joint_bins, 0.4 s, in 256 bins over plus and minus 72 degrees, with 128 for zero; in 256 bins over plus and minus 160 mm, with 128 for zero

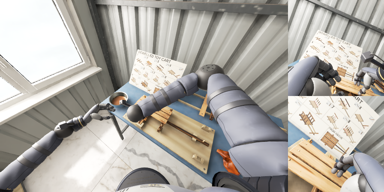R joints 92 13 -115 114 52 -109 145, 475 -85 76, 18 -16 -97, 73 -64 24, 40, tips 15 20 124, 24 74 125, 6 75 126, -10 40 65, -22 39 59. L joints 2 54 -23 113 141 -29 -32, 442 130 134, -7 -95 -32, -90 19 -38, 20, tips 15 -29 124, 21 -64 126, 4 -64 125, -12 -65 122, -28 -67 110. Torso joints 667. Base. Camera 130 -9 579, 68 -8 -73, -11 -99 0

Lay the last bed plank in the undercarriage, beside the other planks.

136 128 128 131 135 129 128 106 128 128 128 128 128 128 128 128 128 128 128 128 128 128 128 129 129 128 129 128 129 129 53 128 128 128 128 128 128 128 128 128 128 128 128 128 128 128 125 128 128 128
